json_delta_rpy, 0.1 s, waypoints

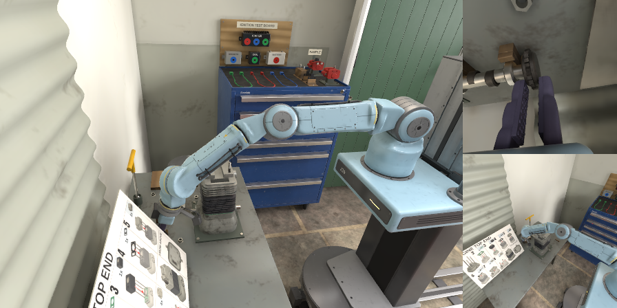R 819 42 52, 33 0 -94, 0 100 0, 12. Camera 746 663 691, -18 -84 -51, -98 18 5

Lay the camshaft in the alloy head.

{"arm": {"position": {"x": -0.5, "y": 1.4, "z": -0.5}, "rotation": {"roll": -0.1, "pitch": -0.1, "yaw": 0.0}, "grip": 0.00}}
